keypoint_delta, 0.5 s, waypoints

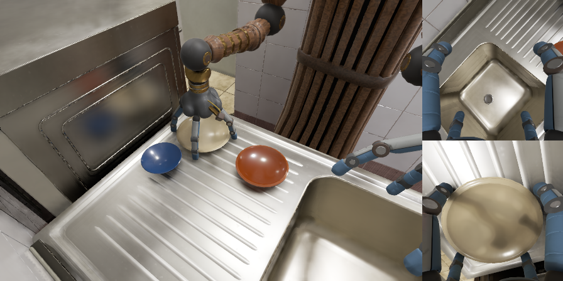R -51 571 586, 0 100 0, -98 0 21, 195, tips 0 -108 180, 109 0 179, 0 109 179, -109 0 179. L 282 351 163, -50 84 -20, -71 -26 66, 195, tips 0 110 179, 110 0 179, 0 -110 179, -110 0 179. Camera 593, -3 73 69, 100 4 0

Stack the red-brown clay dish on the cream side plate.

R500481500500500500500499500t500498499i500500500m500500500r500500500 L500500500500500500500500500
